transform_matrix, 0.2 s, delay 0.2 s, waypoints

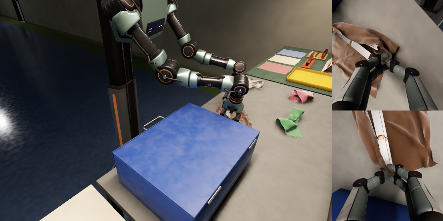R 561 -94 881, -5 24 -97, 99 -10 -8, 0, tips 0 -2 141, 12 5 145, -12 1 143. L 528 117 852, -15 -48 -86, -53 78 -34, 0, tips 0 2 145, 12 -5 147, -12 1 145. Base. Camera 541 -968 1458, -29 79 -54, 94 35 0
right matrix: 0.115 0.992 -0.053 0.561 0.965 -0.099 0.242 -0.094 0.235 -0.079 -0.969 0.881; gripper: 0.000; thumb: 0.000 -0.002 0.141; index: 0.012 0.005 0.145; middle: -0.012 0.001 0.143
left matrix: -0.836 -0.527 -0.153 0.528 -0.403 0.778 -0.482 0.117 0.373 -0.342 -0.863 0.852; gripper: 0.000; thumb: 0.000 0.002 0.145; index: 0.012 -0.005 0.147; middle: -0.012 0.001 0.145
base: 0.000 0.000 0.000

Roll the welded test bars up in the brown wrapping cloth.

right matrix: 0.123 0.991 -0.057 0.560 0.965 -0.106 0.240 -0.094 0.232 -0.085 -0.969 0.882; thumb: 0.000 0.018 0.128; index: 0.012 -0.014 0.134; middle: -0.012 -0.013 0.135
left matrix: -0.807 -0.572 -0.149 0.534 -0.456 0.763 -0.458 0.117 0.376 -0.301 -0.876 0.870; thumb: 0.000 -0.026 0.125; index: 0.012 0.021 0.132; middle: -0.012 0.022 0.132
